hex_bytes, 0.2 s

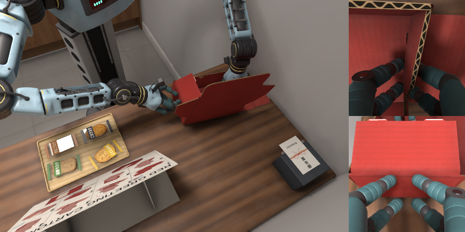R 16 692 463, 76 59 26, 32 0 -95, 19, tips 18 -21 133, 19 14 131, -19 14 131, -19 -13 131. L 252 747 541, 3 99 -11, 95 0 31, 0, tips 18 5 129, 19 -9 132, -19 -10 131, -19 5 129. Base. Camera 774, 3 87 50, 100 -3 0

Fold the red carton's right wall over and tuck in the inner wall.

83980483580A7417FBD5B80781A7FE800800800800800800800800800800800800800800800FFF800800800800800800800800800800800800800800800
